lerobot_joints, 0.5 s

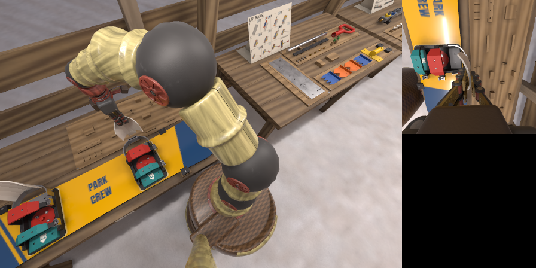R joints -22 6 27 89 -3 55 -62, 566 206 253, 7 -1 -100, 99 -8 7, 7. Torso joints 220. Base. Camera 29 156 865, 38 -29 -88, -59 -81 0
{"j1.pos": -22.0, "j2.pos": 5.7, "j3.pos": 27.0, "j4.pos": 88.6, "j5.pos": -2.5, "j6.pos": 55.2, "j7.pos": -62.1, "grip.pos": 5, "t1.pos": 219.8, "forward.pos": 0.0, "left.pos": 0.0, "turn_left.pos": 0.0}

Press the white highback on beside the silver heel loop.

{"j1.pos": -23.5, "j2.pos": 5.3, "j3.pos": 27.4, "j4.pos": 89.3, "j5.pos": -2.1, "j6.pos": 54.7, "j7.pos": -60.9, "grip.pos": 0, "t1.pos": 219.8, "forward.pos": 0.0, "left.pos": -0.1, "turn_left.pos": 0.0}
